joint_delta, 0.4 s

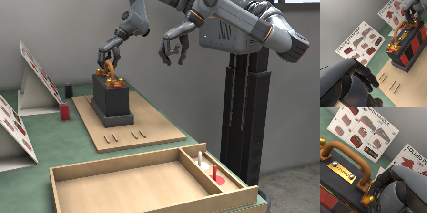R joints 107 61 -116 114 60 -57 103, 621 -138 192, -1 1 -100, 97 -26 -1, 9, tips 14 35 122, 25 62 124, 6 58 122, -13 40 59. L joints 38 63 -14 109 76 -82 4, 598 266 289, -1 1 -100, -82 57 1, 22, tips 17 -27 124, 25 -66 125, 6 -66 125, -13 -41 66. Torso joints 701. Base. Camera 1334 1163 519, -57 -76 -32, -80 60 1

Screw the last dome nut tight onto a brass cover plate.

R500426526451584356664491t507527488i499487496m500493496r500501499 L502499498498500500499501t500500500i500500499m500500500r500500500 B500500500
